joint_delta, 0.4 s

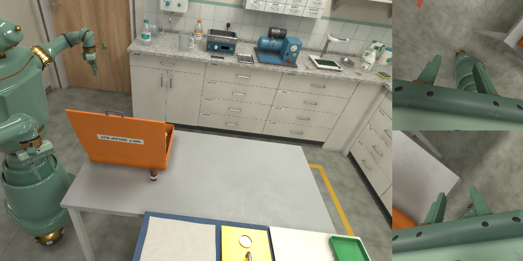R joints 109 78 -99 137 -145 110 63, 407 -356 158, 27 -22 -94, -64 -77 -1, 46. L joints 141 95 -106 137 154 -137 -64, 315 390 241, 8 3 -100, 34 -94 0, 61. Torso joints 272. Base. Camera 957 -967 941, 1 79 -62, 99 7 11

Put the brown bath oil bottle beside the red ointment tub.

R499499500498501499500500 L500498499499498502499500 B549474502
